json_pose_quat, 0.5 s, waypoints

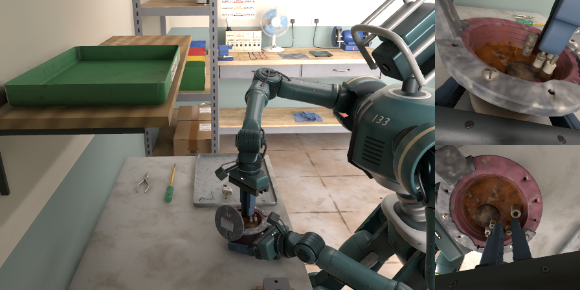R 438 6 97, 0 0 -100, 59 -80 0, 13. L 449 35 24, 70 -65 -29, -68 -73 2, 99. Base. Camera 568 956 703, -5 -92 -39, -100 5 -1
{"right": {"position": [0.438, 0.006, 0.097], "rotation": [0.001, -0.950, -0.312, -0.002], "gripper": 0.013}, "left": {"position": [0.449, 0.035, 0.024], "rotation": [0.223, 0.750, -0.288, 0.552], "gripper": 0.099}, "base": [0.000, 0.000, 0.000]}

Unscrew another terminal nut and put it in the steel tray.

{"right": {"position": [0.437, 0.005, 0.097], "rotation": [0.002, -0.926, -0.377, -0.003], "gripper": 0.006}, "left": {"rotation": [0.222, 0.750, -0.287, 0.552], "gripper": 0.089}}
